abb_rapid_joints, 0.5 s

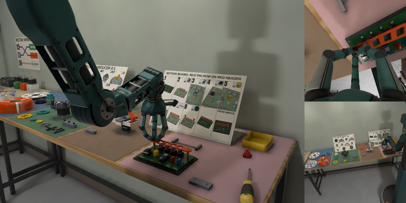R joints -10 20 85 19 -69 152, 541 115 62, 0 1 -100, -80 -60 0, 16, tips 0 -16 151, 15 9 151, -14 8 152. Torso joints 737. Base. Camera -104 -471 414, 72 66 -24, 67 -74 -2
MoveAbsJ [-9.8,19.8,85.1,18.8,-69.2,151.8], vmax, fine, tool0;
g_MoveTo 16.4;
Set_thumb [0.0,-16.4,151.2];
Set_index [14.8,8.6,151.4];
Set_middle [-13.9,8.0,151.5];
Set_torso [737.1];
Set_base [0.0,0.0,0.0];

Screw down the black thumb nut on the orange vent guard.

MoveAbsJ [-10.4,19.5,86.2,16.6,-69.1,154.1], vmax, fine, tool0;
g_MoveTo 19.5;
Set_thumb [0.0,-17.7,151.3];
Set_index [15.9,8.6,151.5];
Set_middle [-15.0,8.6,151.7];
Set_base [0.1,0.0,0.0];
